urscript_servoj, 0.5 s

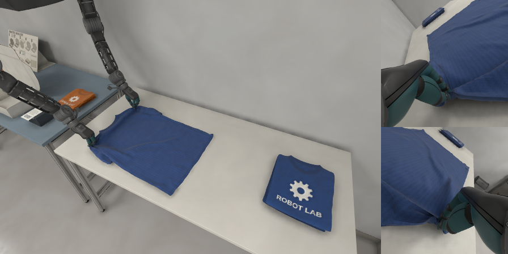R joints 11 31 -76 58 -42 -27 115, 337 -247 838, 0 1 -100, 100 2 0, 0, tips 17 40 125, 22 51 126, 8 51 126, -12 47 121. L joints -7 4 -28 55 -54 -22 76, 343 131 843, 1 0 -100, -100 -2 -1, 0, tips 16 -45 124, 22 -54 127, 4 -47 124, -13 -47 122. Torso joints 750. Base. Camera 1229 -725 1745, -33 65 -69, 89 46 0
servoj([0.1958, 0.5412, -1.3281, 1.0104, -0.7268, -0.4774, 2.0081]) # right
rq_move(255) # right
set_thumb([0.017, 0.040, 0.125]) # right
set_index([0.022, 0.051, 0.126]) # right
set_middle([0.008, 0.051, 0.126]) # right
set_ring([-0.012, 0.047, 0.121]) # right
servoj([-0.1220, 0.0687, -0.4914, 0.9634, -0.9407, -0.3805, 1.3310]) # left
rq_move(255) # left
set_thumb([0.016, -0.045, 0.124]) # left
set_index([0.022, -0.054, 0.127]) # left
set_middle([0.004, -0.047, 0.124]) # left
set_ring([-0.013, -0.047, 0.122]) # left
set_torso([0.750])
set_base([0.000, 0.000, 0.0000])

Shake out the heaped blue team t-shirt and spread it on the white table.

servoj([0.1960, 0.5416, -1.3283, 1.0108, -0.7257, -0.4774, 2.0074]) # right
rq_move(156) # right
set_thumb([0.015, 0.020, 0.124]) # right
set_index([0.021, 0.074, 0.125]) # right
set_middle([0.004, 0.072, 0.125]) # right
set_ring([-0.012, 0.072, 0.121]) # right
servoj([-0.1217, 0.0688, -0.4919, 0.9632, -0.9395, -0.3812, 1.3300]) # left
rq_move(154) # left
set_thumb([0.015, -0.019, 0.124]) # left
set_index([0.020, -0.073, 0.125]) # left
set_middle([0.004, -0.073, 0.125]) # left
set_ring([-0.013, -0.071, 0.121]) # left
